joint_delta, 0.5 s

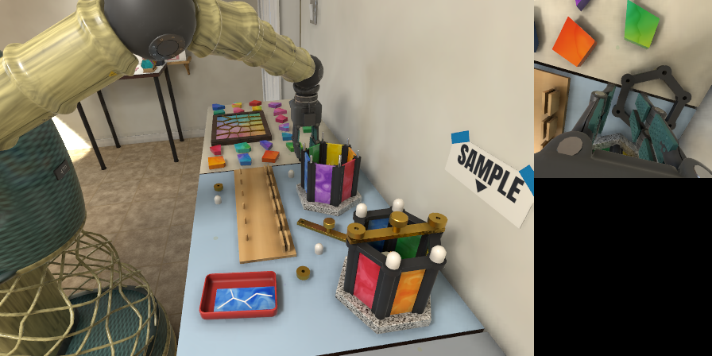R joints 117 2 51 73 -50 -67 -38, 838 126 57, -1 -1 -100, 100 1 -1, 36. Torso joints 500. Camera 650 -689 480, 7 84 -53, 99 -11 -5

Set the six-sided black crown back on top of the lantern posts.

R481499497503484515508500
